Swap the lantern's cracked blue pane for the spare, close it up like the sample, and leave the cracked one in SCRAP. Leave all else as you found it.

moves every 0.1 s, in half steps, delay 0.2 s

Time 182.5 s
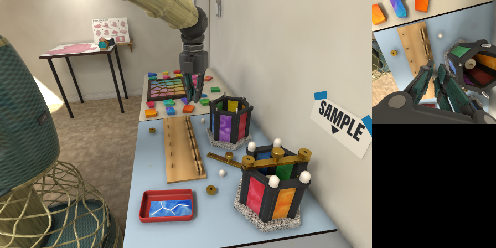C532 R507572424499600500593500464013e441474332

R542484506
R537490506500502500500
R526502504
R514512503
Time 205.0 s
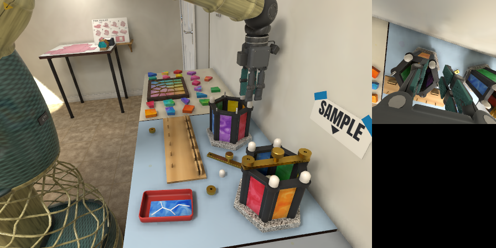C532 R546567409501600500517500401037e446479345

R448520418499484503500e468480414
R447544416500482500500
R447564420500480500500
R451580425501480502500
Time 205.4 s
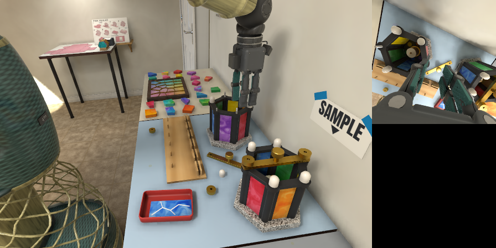C532 R536568392501600500529500404037e439474327

R457586433499480503500e494522433
R464582446499480503500
R471572456500480500500
R479560470500486500500
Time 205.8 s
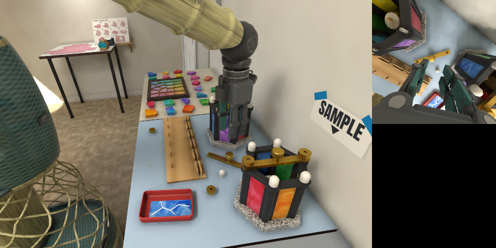C532 R526586377500600500544500410037e437478312

R484548478
R489542485498498501500
R494538490e510516492
R496530495500498500500
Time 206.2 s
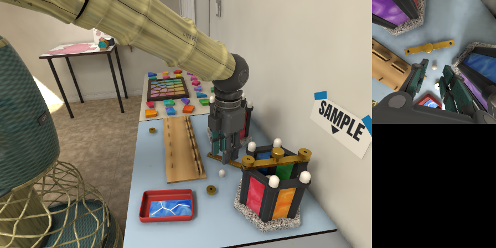C532 R521600370500600500551500414037e438481308

R499524498
R500514500
hold
hold
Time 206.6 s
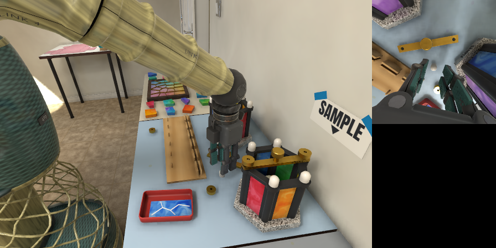C532 R521605369500600500552500415037e440484308

hold
hold
R498514501
R499530503
R499538503
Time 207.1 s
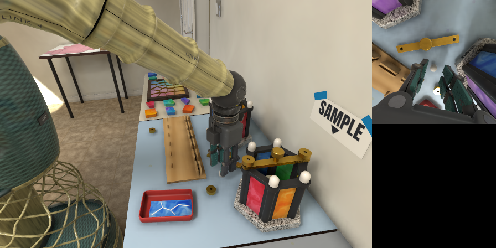C532 R521605369500600500552500415037e440484308

R501534502
R498520501
hold
hold
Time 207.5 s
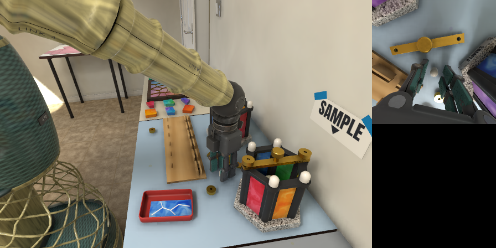C532 R521613369500600500552500415037e443487309

R500498500500500500471
hold
hold
hold
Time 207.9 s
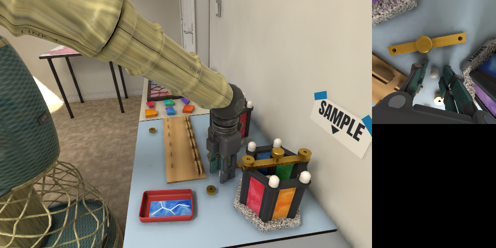C532 R521613369500600500552500415027e443486309

hold
hold
R499484503500494500500
R500466504500488500500
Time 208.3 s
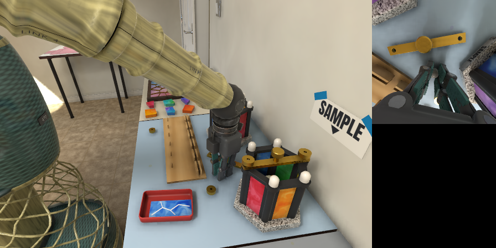C532 R521613369500600500552500415013e443486309

R500450511500484500500e486488488
R498444516500482500500e487488490
R500446522500484500500e488486498
R501448528500480500500e493488503
